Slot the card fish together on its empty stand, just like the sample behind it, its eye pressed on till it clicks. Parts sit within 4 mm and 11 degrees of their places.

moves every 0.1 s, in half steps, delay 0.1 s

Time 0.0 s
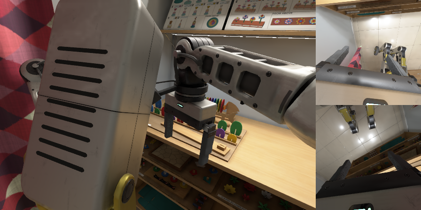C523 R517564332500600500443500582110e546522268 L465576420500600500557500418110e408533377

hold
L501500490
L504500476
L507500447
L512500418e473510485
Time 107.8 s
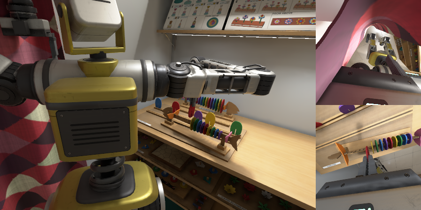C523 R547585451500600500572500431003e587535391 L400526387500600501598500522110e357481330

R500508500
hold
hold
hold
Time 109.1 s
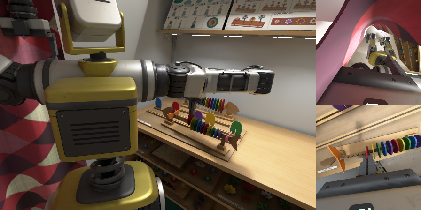C523 R547597451500600500572500430003e587535392 L400526387500600501598500522110e357481330

R500524500
R499516502
R500510500
R500506500
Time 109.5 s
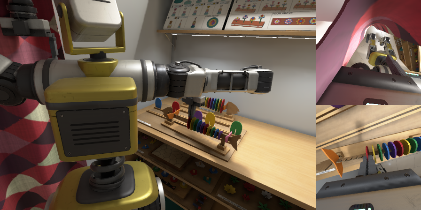C523 R546602451500600500572500430003e587535392 L400526387500600501598500522110e357481330

hold
hold
hold
hold
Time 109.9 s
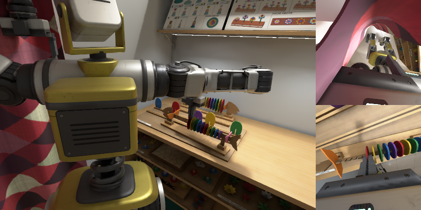C523 R546602451500600500572500430003e587535393 L400526387500600501598500522110e357481330

R500502500500500500510
R500502500500500500506
hold
hold
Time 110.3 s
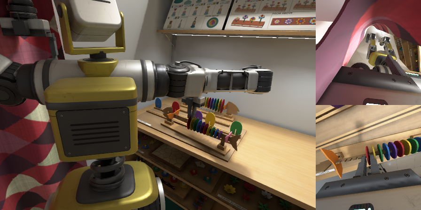C523 R546603451500600500572500430009e587535393 L400526387500600501598500522110e357481330

R500492500
R500470500
R503458505500508500500
R511466518500532500500
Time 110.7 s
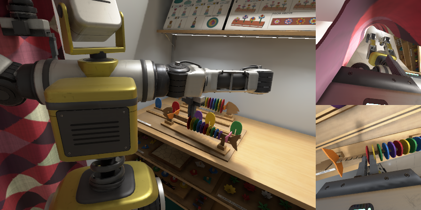C523 R546601451500600500572500430009e587535392 L400526387500600501598500522110e357481330

R523482539500556500511
R534496564500576500500
R544508579500586500500
R548516587500590500500
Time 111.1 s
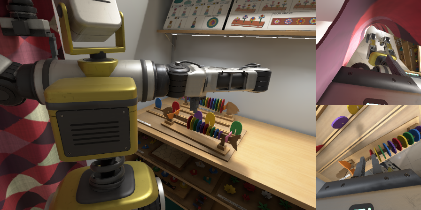C523 R550595457500600500548500412020e586534396 L400526387500600501598500522110e357481330

R548520585500590500500
R548524585501590498500
R542528577501586498500e470494562
R531530559503574499500e473496550 Le497496501
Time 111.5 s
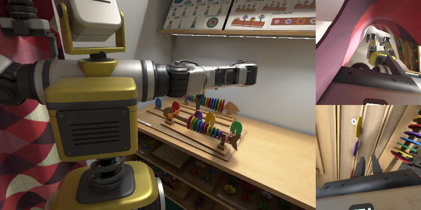C523 R560599475500600499482499402020e581533410 L400526387500600501598500522110e357481330

R522528537503554499500
R510522516500526500500
R503514503
R500506500
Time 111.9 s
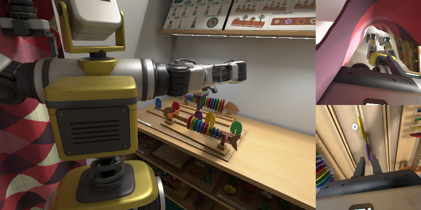C523 R566605487500600500438500422020e577533418 L400526387500600501598500522110e356481330

hold
hold
R500516500
R498532499
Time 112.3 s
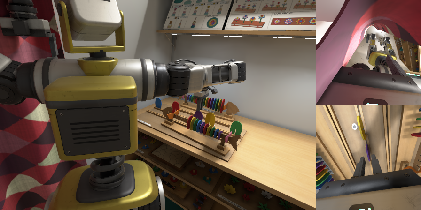C523 R566606487500600500438500422020e577533418 L400526387500600501598500522110e356481330

R498530499
R500518500500500500480
R500508500
hold
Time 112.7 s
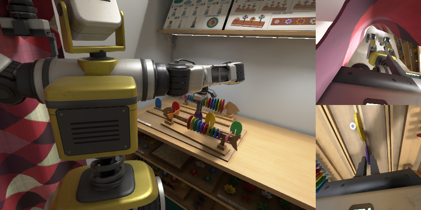C523 R566611487500600500438500422003e576534419 L400526387500600501598500522110e356481330

hold
R501498498
R501480498
R499460497500496500500
R490450486502476501500
